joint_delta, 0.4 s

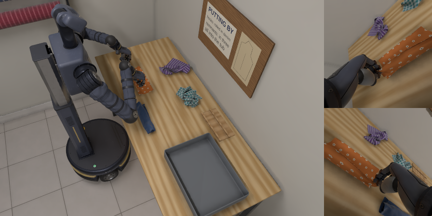R joints 30 21 -55 129 12 -111 61, 393 -52 100, -12 0 -99, 99 1 -12, 0, tips 14 53 119, 22 54 125, 4 58 126, -12 50 121, -28 52 109. L joints 26 52 -46 137 30 -91 59, 393 188 99, -12 1 -99, -99 5 12, 0, tips 15 -51 120, 23 -59 125, 4 -52 123, -12 -51 121, -27 -53 110. Torso joints 700. Base. Camera 7 -1225 1414, 27 55 -79, 90 -43 1

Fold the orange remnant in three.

R516487534406556536464500t506519489i497484493m501489494l500500500 L546464485399554507457500t505480488i497519492m501506497l500500500 T499 B500500500
